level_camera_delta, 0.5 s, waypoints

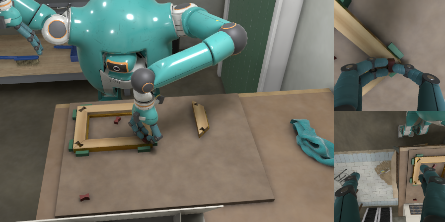R -469 680 1008, 0 100 0, 100 0 10, 126, tips 0 -75 146, 12 74 147, -12 74 147. L -64 906 847, 0 100 1, 74 1 -68, 7, tips 0 15 130, 12 -11 131, -12 -9 131. Base. Camera 950, 0 68 73, 100 0 0

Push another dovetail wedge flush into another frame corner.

R500500500 L500500500500500500493t500492496i500506497m500505497 B500500500
